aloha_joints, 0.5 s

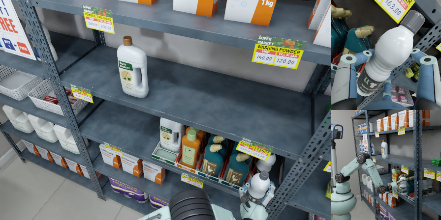R joints 57 46 105 -55 -79 111, 504 -430 213, 100 -5 2, -5 -100 4, 76, tips 0 -35 147, 40 32 147, -41 32 148. Torso joints 313. Base. Camera -69 -286 1071, 66 30 -69, 41 -91 0
[0.998, 0.804, 1.834, -0.963, -1.384, 1.942, 0.54, 0.000, -0.035, 0.147, 0.040, 0.032, 0.147, -0.041, 0.032, 0.148, 0.313, 0.000, 0.000, 0.000]

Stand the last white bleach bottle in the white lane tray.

[0.963, 0.954, 1.649, -0.933, -1.345, 1.961, 0.43, 0.000, -0.008, 0.137, 0.031, 0.015, 0.146, -0.030, 0.015, 0.146, 0.313, 0.000, 0.000, 0.000]
